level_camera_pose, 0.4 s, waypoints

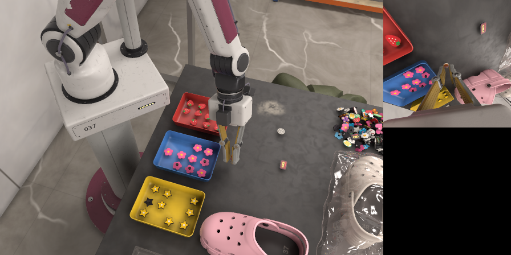R 101 776 448, 7 91 -41, 87 -26 -43, 13. Camera 829, -1 82 58, 100 1 0
R525694362507591459587474457013

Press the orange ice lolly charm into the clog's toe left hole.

R523687351521579442598481509000
